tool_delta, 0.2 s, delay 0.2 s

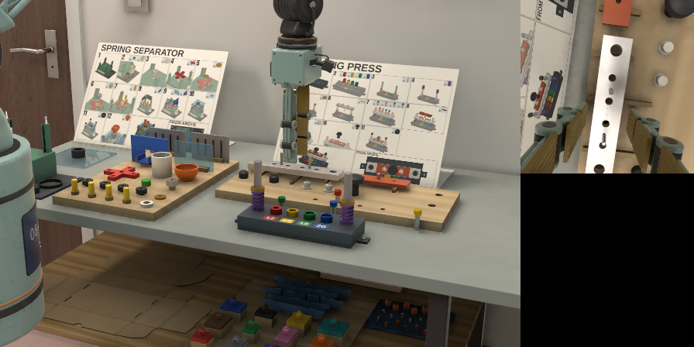R 86 493 1744, 0 100 0, -41 0 -91, 58. Base. Camera 579, 0 30 95, 100 0 0

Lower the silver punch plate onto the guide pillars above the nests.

R500500527 B500500500
